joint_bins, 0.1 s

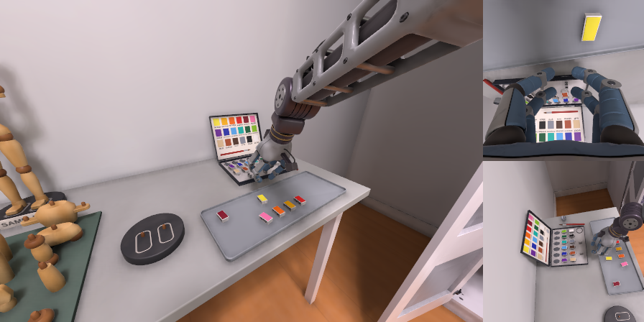R joints -29 7 105 9 43 -109, 758 296 60, 32 30 -90, -68 73 1, 25, tips 18 -20 146, 18 21 147, -18 20 146, -18 -20 146. Torso joints 26. Base. Head 18 24. Camera 300 219 303, 87 29 -40, 31 -95 0

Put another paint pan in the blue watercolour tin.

124 122 135 125 126 135 51 128 128 128 128 128 128 128 128 128 128 128 128 128 128 128 128 128 128
